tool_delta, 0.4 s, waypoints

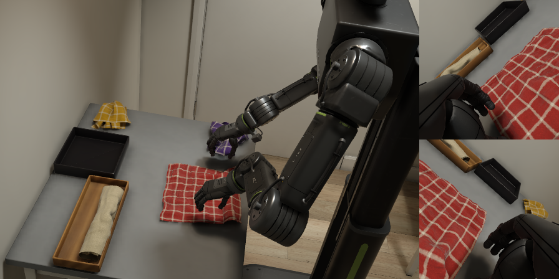R 148 1045 1220, -3 100 -4, -99 -3 14, 40, tips 12 13 105, 18 66 106, 3 65 105, -11 66 102, -23 68 92. L 117 1045 1004, -2 100 5, 99 3 -14, 38, tips 13 -14 105, 17 -65 105, 3 -65 105, -11 -65 102, -23 -67 92. Base. Camera 1111, 7 63 77, 99 -11 0

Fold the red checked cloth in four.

R501503479500500500501t500500500i500500500m500500500r500500500l500500500 L500498479500499500502t500502500i500499500m500499500r500499500l500498500
